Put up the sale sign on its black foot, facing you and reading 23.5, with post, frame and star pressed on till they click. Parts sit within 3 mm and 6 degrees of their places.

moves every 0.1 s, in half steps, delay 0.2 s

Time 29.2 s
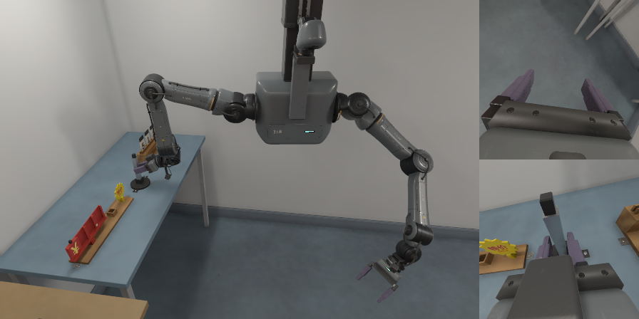C532 R368710569410541514516500599032e413600549 L621770437434571474447481582094e678672512

hold
R516494498
R532486494500500498506
R536480494498500498500
R527472493496502498500
R514456482489508493500e524438519
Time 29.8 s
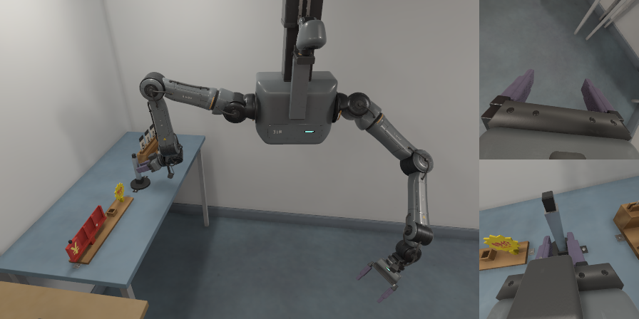C532 R373708569410542514516501599032e413598550 L621770437434571474447481582094e678672512

R504444467483514488500
R497446452478516484500
R492456443476518481500
R489466437474518481500
R489470437474518483500
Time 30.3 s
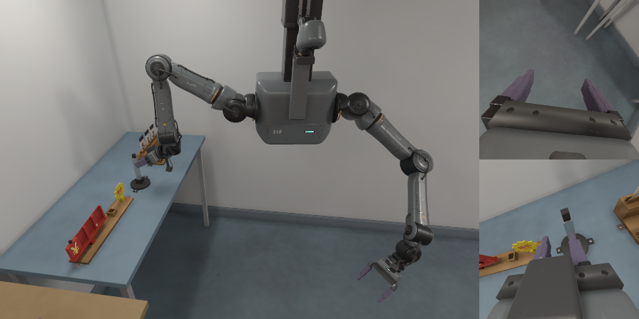C532 R376695560417553516527513595038e421581556 L621771437434571474447481582094e678672512

R487474439476518483500
R485480439476518481500
R483482440476518481500
R483484441474518483500
R483486441474518483500
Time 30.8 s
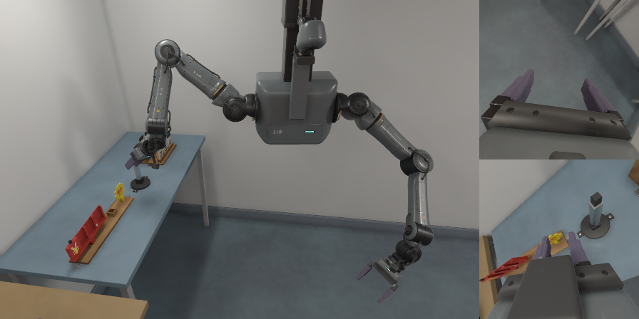C532 R373689544429569516545527585038e429570562 L621770437434571474447481582094e678672512

R481486442476518481500
R482488444476518481500
R482490444474518483500
R480490444474518483500
R480488444476518483500e485524510
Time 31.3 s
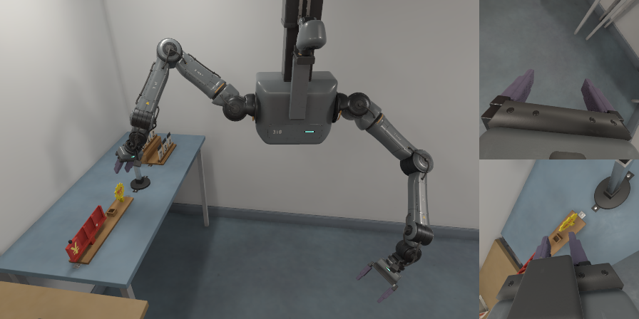C532 R367684526447585507567536565038e429570565 L621770437434571474447481582094e678672512

R480490444476518483500
R479490442474518483500
R477490442474518483500
R477490442474518483500
R477490442476518481500
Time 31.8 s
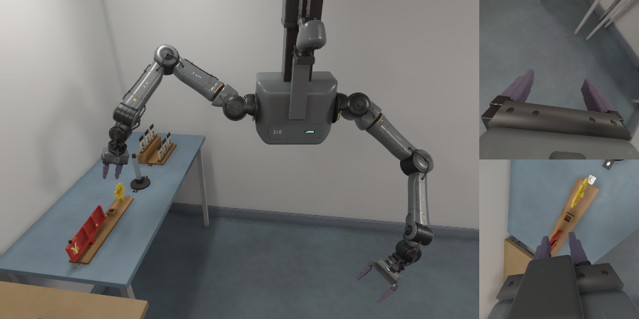C532 R362682512461592495581537545038e425577567 L621771437434571474447481582094e678672512

R477490440476516483500
R477492440474518483500
R477494438474518483500
R478496434476518483500
R478500432476518483500
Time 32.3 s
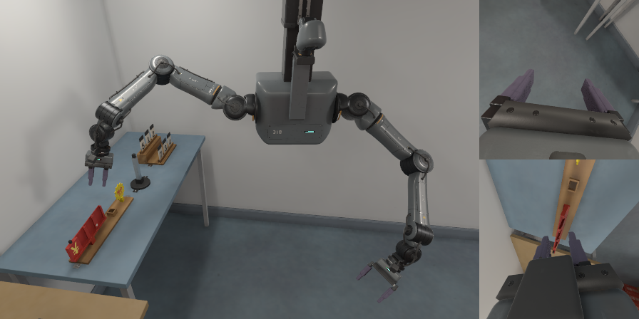C532 R355679494477594476594528519038e419586564 L621770437434571474447481582094e678672512

R478506430474518483500
R478514430474518483500
R480528430474518483500
R482542434476518483500
R488560449478516486500
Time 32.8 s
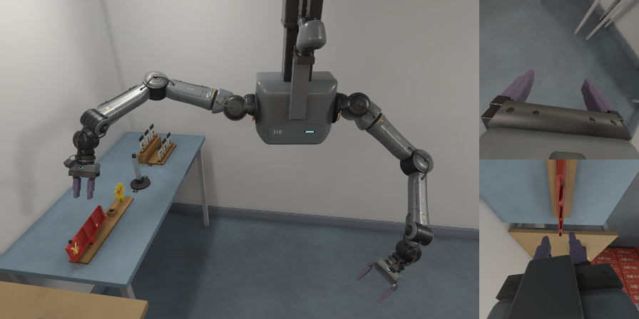C532 R349681474487589457599512497038e413600557 L621771437434571474447481582094e678672512

R492572465483514490500
R496558482489508493500
R497536494496502498500
R496516498
R498508500
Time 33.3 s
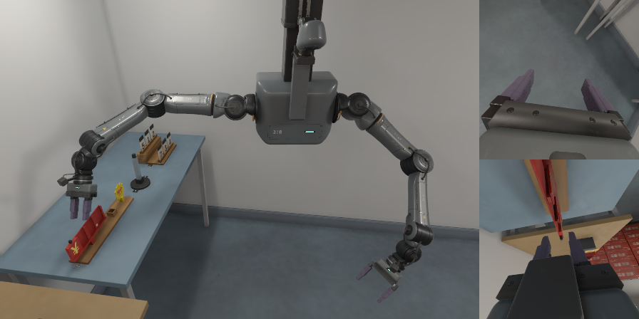C532 R347696464492583445599499484038e410616551 L621771437435571474447481582094e678672512

hold
hold
hold
R500510500
R500524500
R502536500
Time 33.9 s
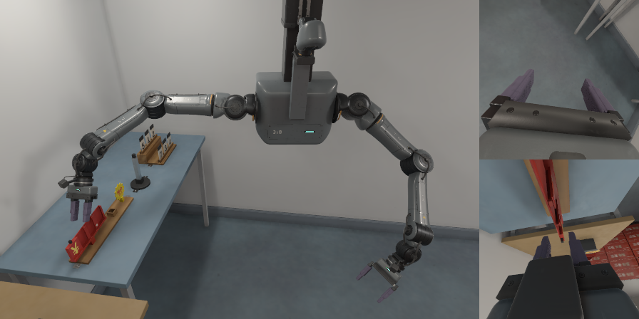C532 R347698464491583445599500484038e410617550 L621771437434571474447481582094e678672512

R502540498
R502536500
R500522500
R498510500
hold
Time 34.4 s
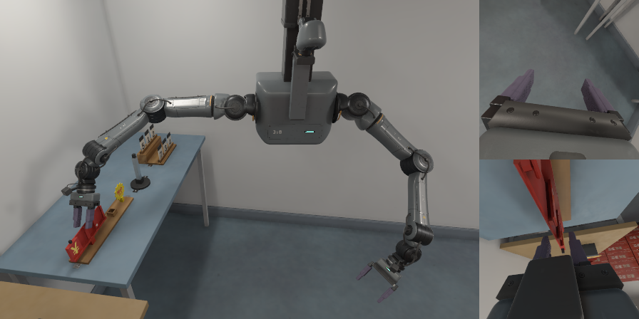C532 R347707464491583445599500484038e409622548 L621770437434571474447481582094e678672512

hold
R500500500500500500462
hold
hold
hold
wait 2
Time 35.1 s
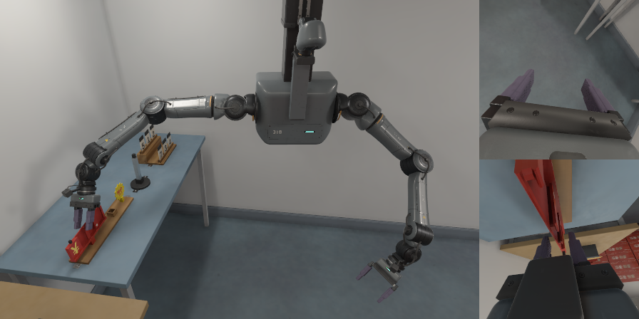C532 R347708464491583445599500484037e409623548 L621771437434571474447481582094e678672512

hold
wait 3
R500482500
R502460502
R504444514
R508440531
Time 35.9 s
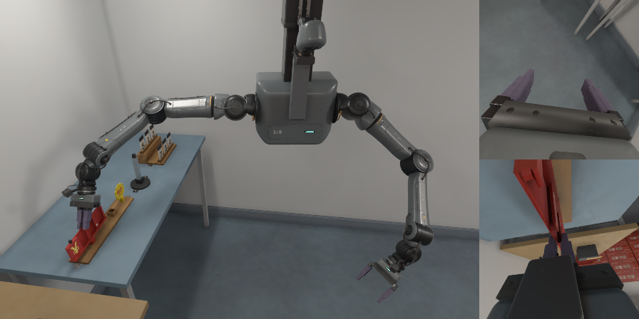C532 R347708464491583445599500484012e409622548 L621771437434571474447481582094e678672512

R513438559500498500500e512426555
R519438580
R522444592
R523448596
R523452596
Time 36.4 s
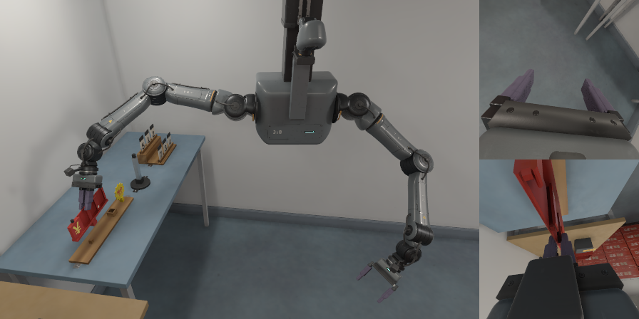C532 R350690476491583445599501485012e412604561 L621770437434571474447481582094e678672512

R523454596
R519456596498500498500
R517458599
R517462601498500500500e550472567
R519464600
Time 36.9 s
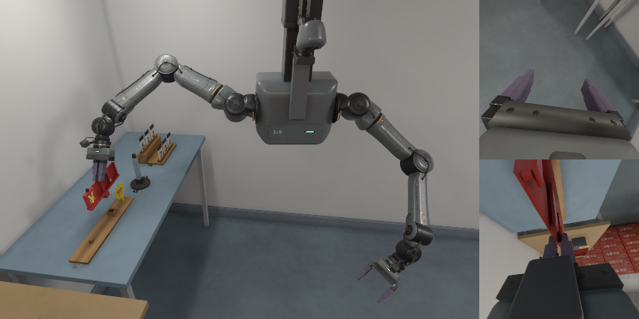C532 R356677503491582444599500484012e423587581 L621770437434571474447481582094e678672512

R519466600498498500500
R517468597498498500500
R512478567
R506490536
R504494520498500500500
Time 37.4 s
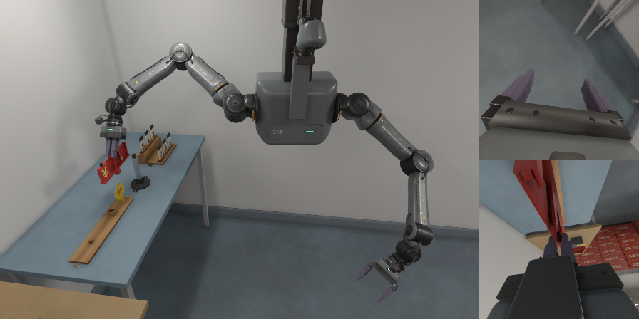C532 R361668528491581443599500485012e438580597 L621770437434571474447481582094e678672512

R504492520
R502494522
R502494522e508488499
R502494520e507478487
R496498521e499458456
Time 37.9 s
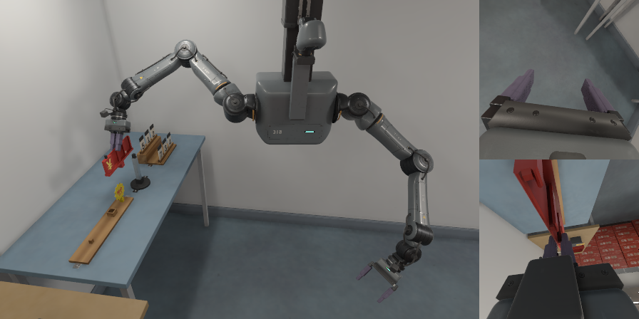C532 R363665539491581442599500484012e442578600 L621771437434571474447481582094e678672512

R500494522e489442421
R513486545e499450434
R519478578498500500500e509474475
R519478595496498500500e510492499
R516486591e505500508
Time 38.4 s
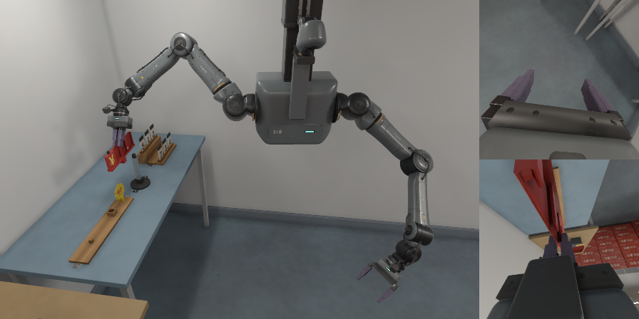C532 R364663547491581442599500484012e442567587 L621770436434571474447481582094e678672512

R511500563e499506508
R505512530e492508501
R501514508e489508495
R500508500e491504491
Re495500492
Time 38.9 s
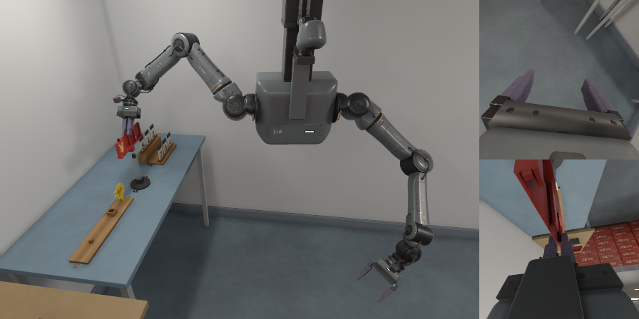C532 R367661566491580441599500485012e442567588 L621771437434571474447481582094e678672512

hold
hold
R500500500
R502506502500502500500
R502514504
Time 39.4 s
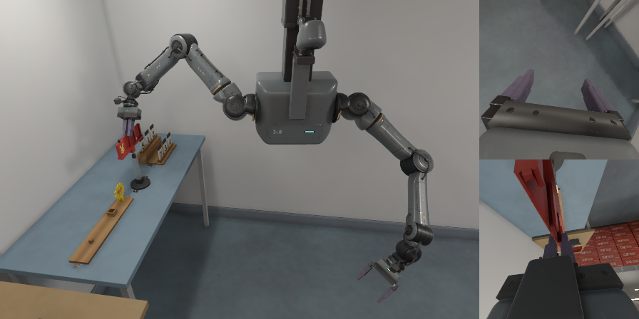C532 R368662566491580441599500485012e441567587 L621771437434571474447481582094e678672512

R502518502
R500520500
R500520500
R500520500500502500500
R500520500
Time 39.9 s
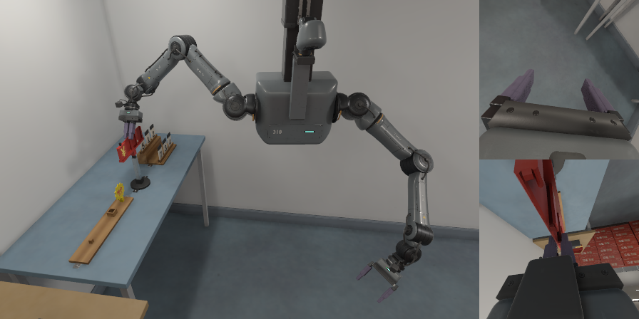C532 R368666567491580441599500484012e440569587 L621771437434571474447481582094e678672512

R500518500
R500514500
R500514500
R500518500
R500522500
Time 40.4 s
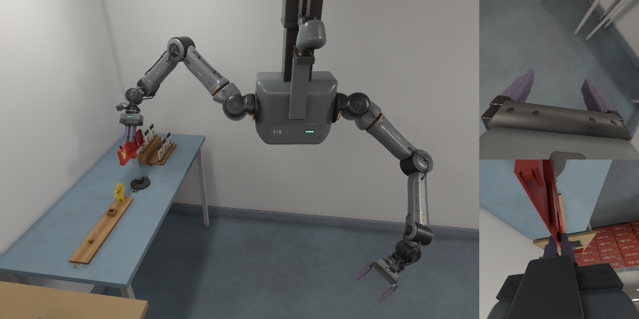C532 R368670567490580441599500484012e438570587 L621771437434571474447481582094e678672512

hold
hold
R500510500
R500500500
R500496500
R498494500
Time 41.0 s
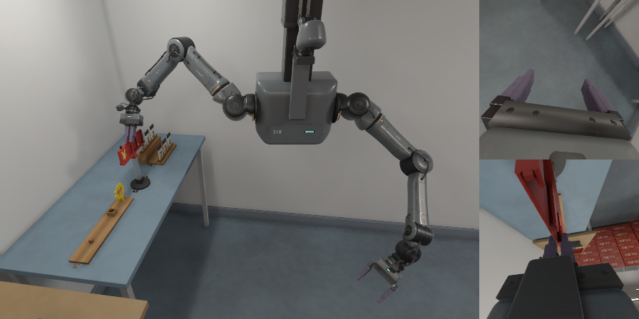C532 R368670567490580440599500484012e438571587 L621771437434571474447481582094e678672512

hold
hold
R498496502
R498500502500500500513
hold
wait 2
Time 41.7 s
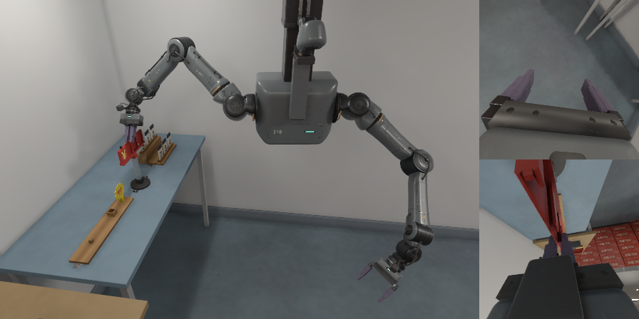C532 R368670567490580440599500484012e438571587 L621770437435571474447481582094e678672512

hold
hold
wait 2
R500482500
R500462502502500500500
R500446522508500497500e516472480
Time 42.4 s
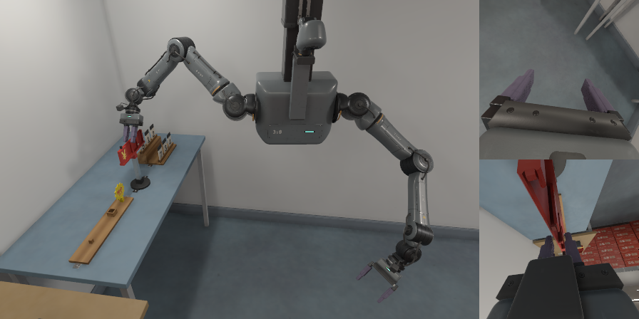C532 R368670567490580441599500484025e438571587 L621770437434571474447481582094e678672512

R501438544518500496500e513470468
R500450572526500495500e509476473
R501470595530500495500
R502492604532500494500
R500510605534498494500
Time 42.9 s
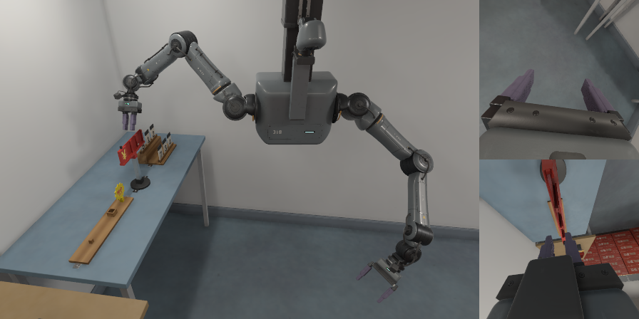C532 R368657576492587451599500483025e442564582 L621771437434571474447481582094e678672512

R499520601536498494500
R499524597538500494500
R499524595538500494500
R499524595536500494500
R499524595536500496500
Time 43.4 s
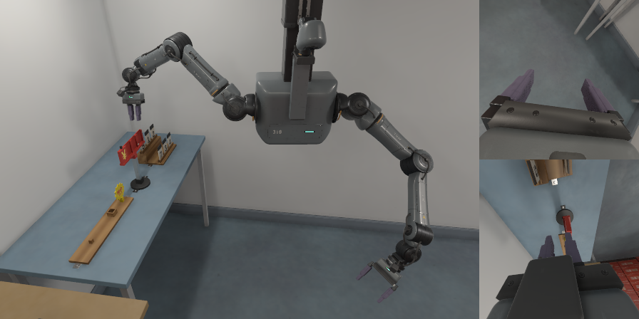C532 R368658602497598478599500484025e436567576 L621771437434571474447481582094e678672512

R501522595538500496500
R499522595538500494500e472532485
R499524597536500494500e478530498
R499526599536500496500e476536503
R499530601538500496500e475544507
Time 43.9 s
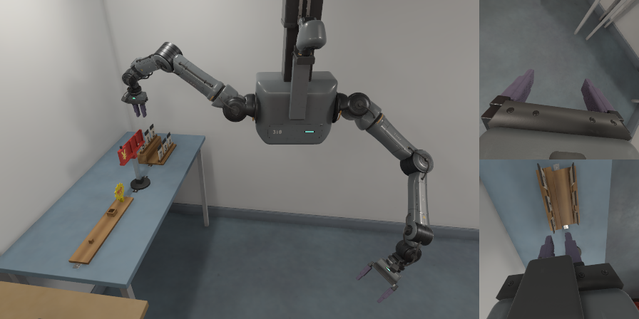C532 R367665631503599516599500484025e427575570 L621770437434571474447481582094e678672512

R499540597536500494500e478550519
R498548591532498494500e484552538
R498556573528498497500e491550547
R498562553522500498500e498554553
R502558532516500498500e500550550
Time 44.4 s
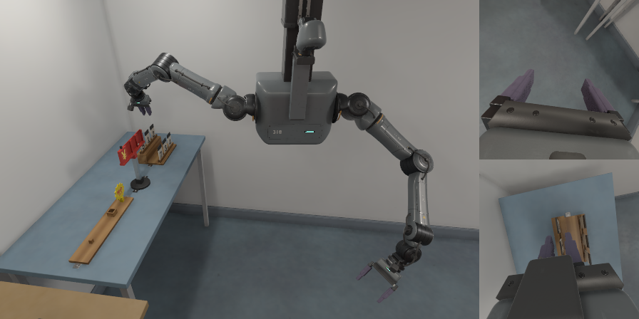C532 R367673656507590543599500484025e421587575 L621770437434571474447481582094e678672512

R503544512e500536534
R502528502e502520520
R500514500
hold
hold
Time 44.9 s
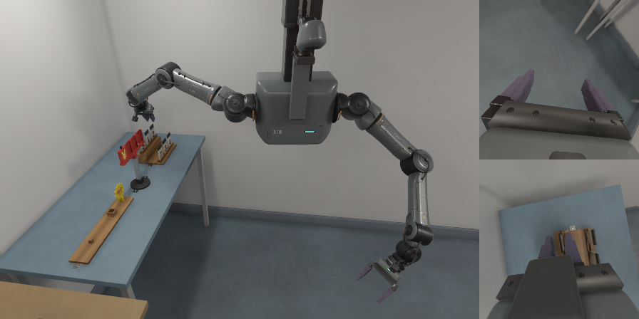C532 R367687666509583555599500484025e421598586 L621771437434571474447481582094e678672512

hold
R498512500e499514508
R496524500e498528518
R498536498e501536524
R500540500500500498500e505542526
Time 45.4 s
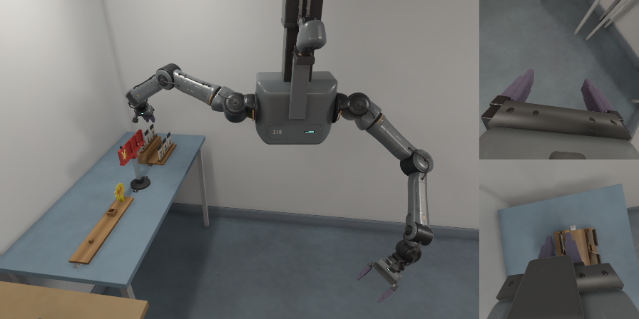C532 R367688666509583556599500484025e421600587 L621771437434571474447481582094e678672512

R500534500e504538520
R500522500500500500500e504524514
R500512498e503512508
hold
hold
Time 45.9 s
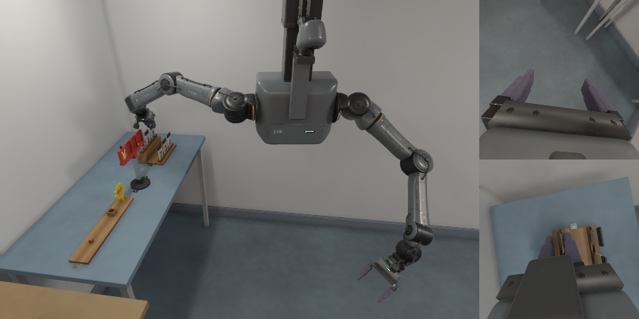C532 R367697666509583555599500484025e422609593 L621771437434571474447481582094e678672512

R500498502500500500475
hold
R500500500
hold
hold
hold
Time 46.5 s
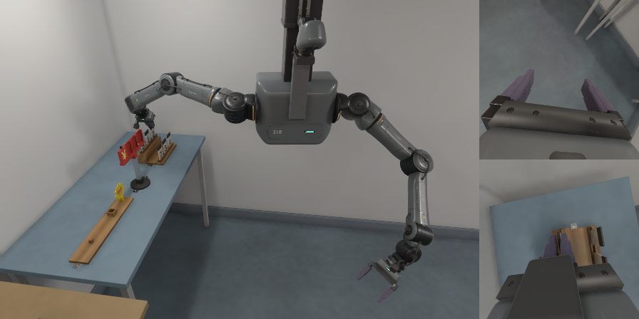C532 R367698666509583555599500484004e422609593 L621771437434571474447481582094e678672512

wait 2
R500484500
R500464500
R500442500
R500424496
R501412490
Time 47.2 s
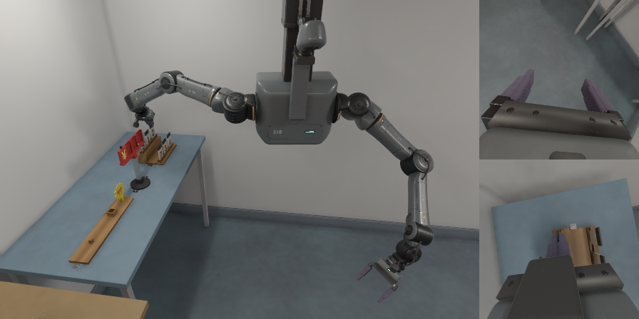C532 R367694666509583555599500484003e423606593 L621770437434571474447481582094e678672512

R502406482
R502406468e516436482
R503412455
R503420441
R504432427
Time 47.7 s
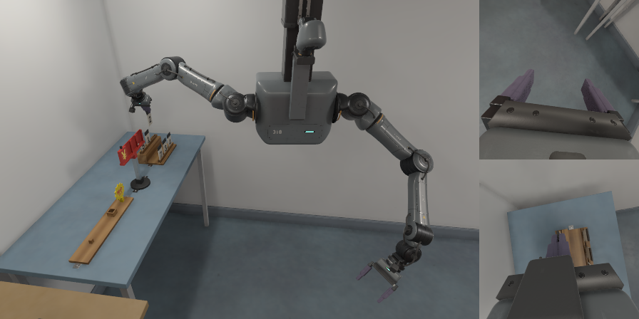C532 R367669662508583556599500485003e427589589 L621771437434571474447481582094e678672512

R503448415
R502460409
R499470405e510468467
R499478401
R499482400
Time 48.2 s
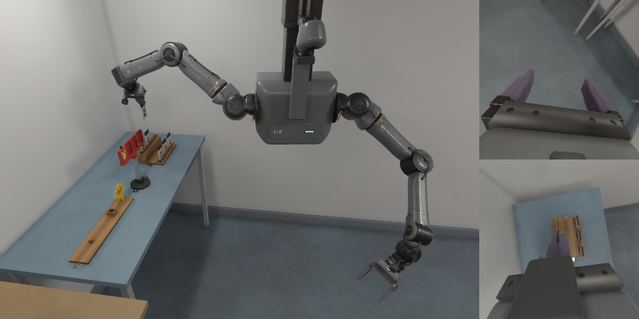C532 R368652641508583556599500485003e432573579 L621771437434571474447481582094e678672512

R499482400
R501480401e504476443
R503476403
R501476401498502500500e507480441
R501478401e505484435
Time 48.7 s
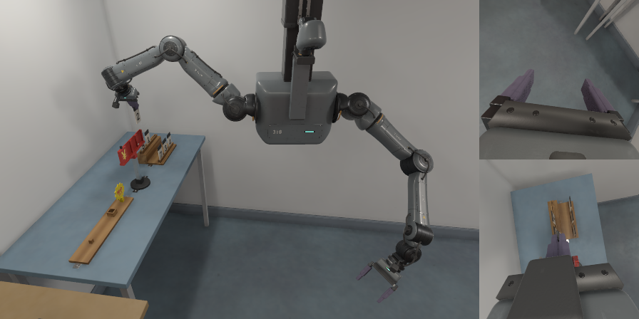C532 R367646615508583556599500485003e434566567 L621771437434571474447481582094e678672512

R501484401
R501488401
R499494400e499500438
R497500400e500504430
R496510410
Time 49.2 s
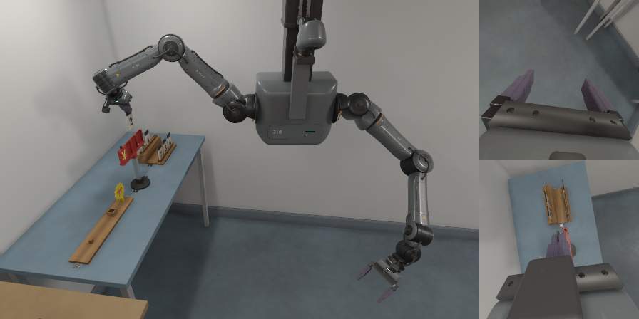C532 R368640585509583555599500484003e436562551 L621770437434571474447481582094e678672512

R498516426
R499520456
R498520484
R500514498
R500506500
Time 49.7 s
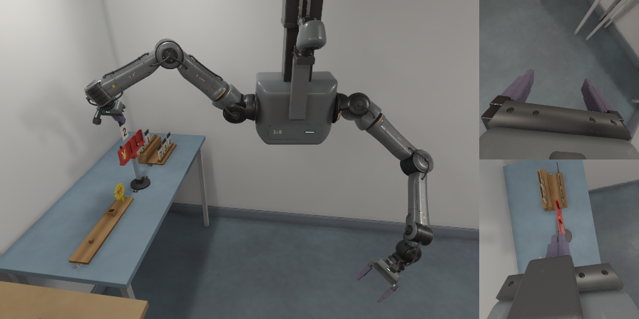C532 R368642564509583555599500484003e435564538 L621770437434571474447481582094e678672512

hold
hold
hold
R500508500
R502516500
R502520500
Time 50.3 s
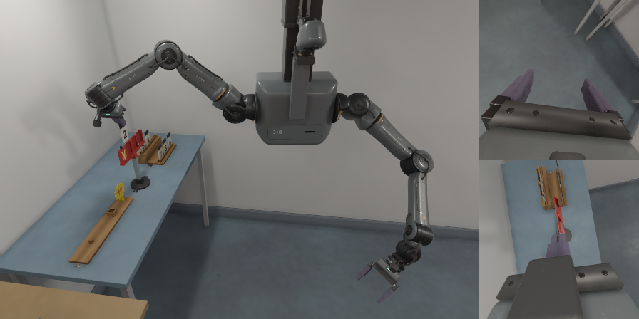C532 R367645563509583555599500484003e434565538 L621770437434571474447481582094e678672512

R500524500
R500534500
R500544500
R500548500
R500548500500500500500
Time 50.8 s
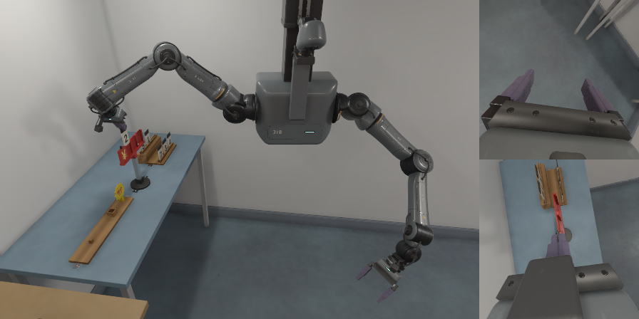C532 R368651563509583555599500484003e432566540 L621771437434571474447481582094e678672512

R500538500
R500526500
R500516500
R500510500
hold
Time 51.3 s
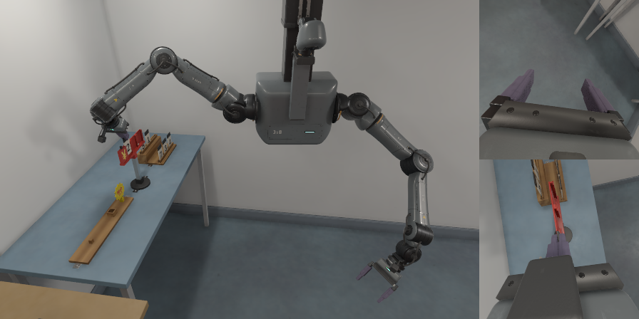C532 R368662563509583555599500484003e428571542 L621770437434571474447481582094e678672512

hold
R500500500
hold
R500500500500500500513
hold
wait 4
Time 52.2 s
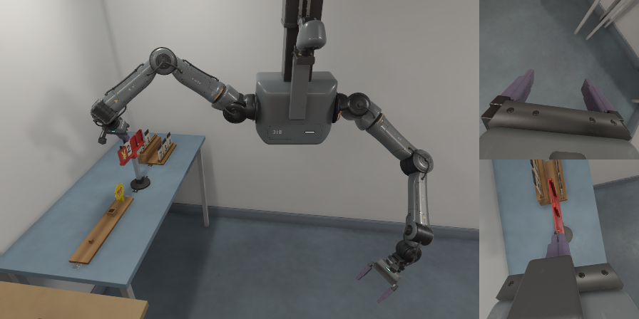C532 R368664563509583555599500484003e427571543 L621771437434571474447481582094e678672512

hold
hold
R500484500
R500466502500500500510
R502462516
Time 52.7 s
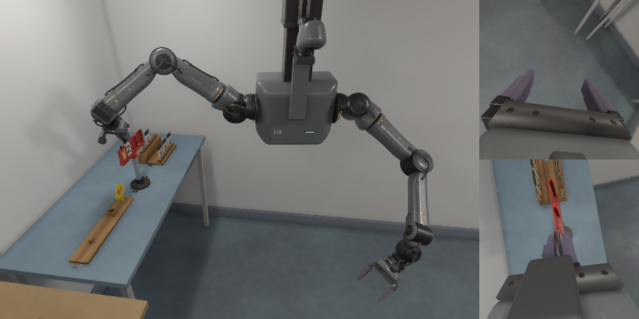C532 R368663563509583555599500484016e427571543 L621771437434571474447481582094e678672512

R506466536
R513476565
R518488589
R523504596
R523514596498500500500
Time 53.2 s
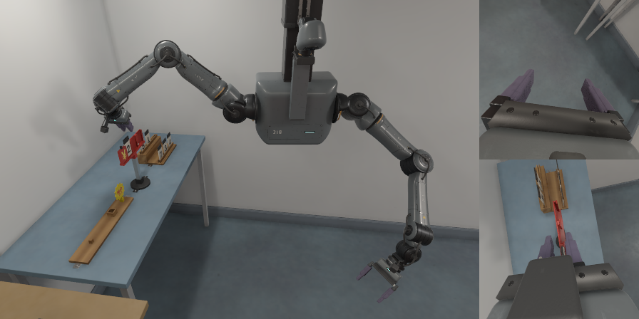C532 R370655574509583555599500484026e432566546 L621770437434571474447481582094e678672512

R523522594
R524528592e511498563
R524532592498500502500
R522534592
R524532592
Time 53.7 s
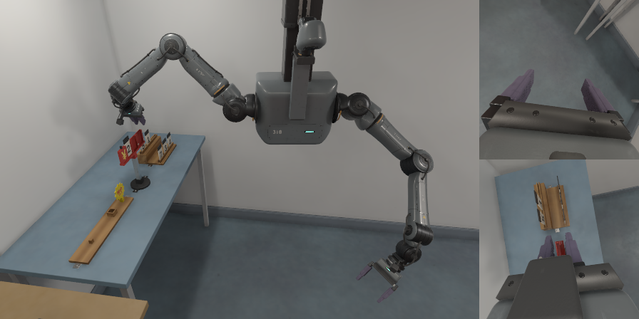C532 R376661600509584554599500484026e435563563 L621770437434571474447481582094e678672512

R524530590498500500500
R522530590
R522530592
R524538588e505520548
R525548580498498502500
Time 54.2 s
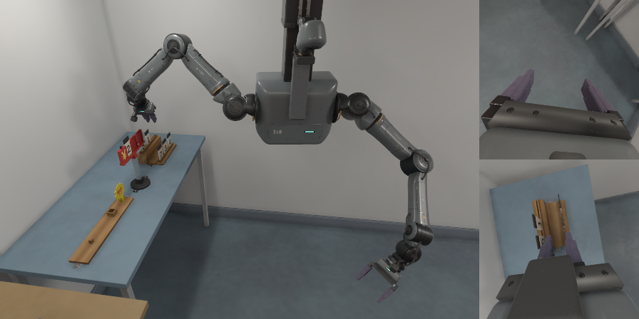C532 R382669624509585552599500483026e437565576 L621770437434571474447481582094e678672512

R521568560
R515584541
R508588519500500500500
R503582508e476550521
R502560502
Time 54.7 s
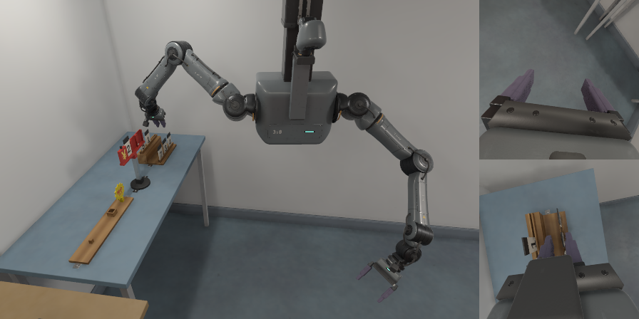C532 R388685643508585552599501484026e435575588 L621771437434571474447481582094e678672512

R500536500
R498518498
hold
R500500500
hold
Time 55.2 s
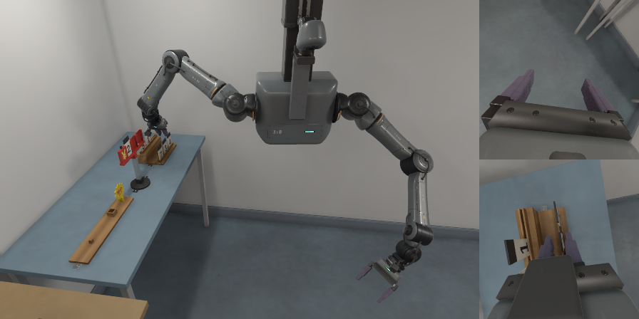C532 R388700644508585552599501484026e430584590 L621771437434571474447481582094e678672512

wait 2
R500512498498500500500
R500526498
R502536500
R500540500498498500500
R498534500
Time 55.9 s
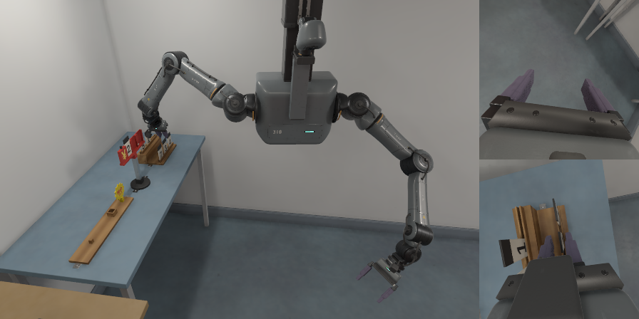C532 R388704644508586551599501484026e429586591 L621771437434571474447481582094e678672512

R500522500500500500500
R500510500
hold
hold
R500500500500500500474
